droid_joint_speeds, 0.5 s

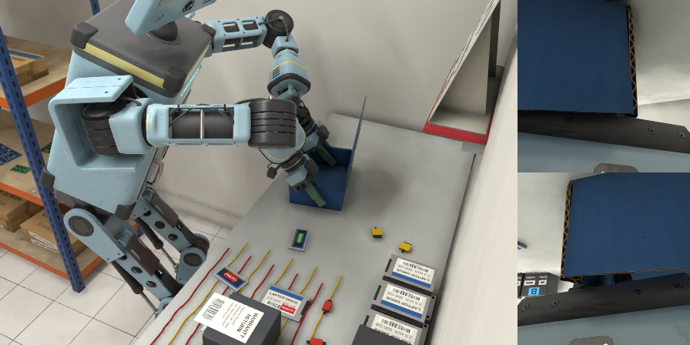R joints 122 2 -126 103 50 -76 121, 509 -21 27, 63 -16 -76, 12 99 -10, 22. L joints 118 40 -125 117 27 -60 94, 540 194 24, 66 -2 -75, 16 98 12, 20. Torso joints 417. Base. Camera 476 -1034 806, -11 82 -57, 99 14 -1

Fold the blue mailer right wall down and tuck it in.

[0.00, 0.01, 0.00, 0.01, 0.00, 0.00, 0.00, 0.90, 0.00, 0.00, 0.00, 0.00, 0.00, 0.00, 0.00, 0.81, 0.000, 0.000, 0.000, 0.000]
